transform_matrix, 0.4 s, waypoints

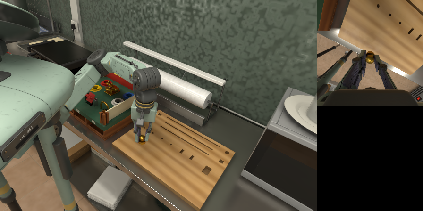R 290 -371 143, -1 -1 -100, 4 -100 1, 21. Base. Camera -261 -468 704, 80 7 -59, 17 -98 11
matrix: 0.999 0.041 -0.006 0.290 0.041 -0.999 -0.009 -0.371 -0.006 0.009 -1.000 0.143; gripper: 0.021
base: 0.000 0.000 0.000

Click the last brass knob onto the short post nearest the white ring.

matrix: 0.999 0.041 -0.005 0.348 0.041 -0.999 0.001 -0.250 -0.005 -0.002 -1.000 0.198; gripper: 0.010
